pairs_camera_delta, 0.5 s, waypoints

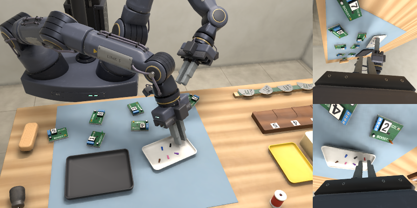R 69 100 808, 28 87 41, 66 -48 57, 13. L 79 -73 852, -47 87 -13, 64 23 -74, 12. Camera 636, 4 -74 -67

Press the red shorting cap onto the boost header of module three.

R: position x=+1 y=+3 z=+3 rotation rx=+0.0 ry=-0.3 rz=-0.3 grip=-13 | L: position x=+0 y=+0 z=+0
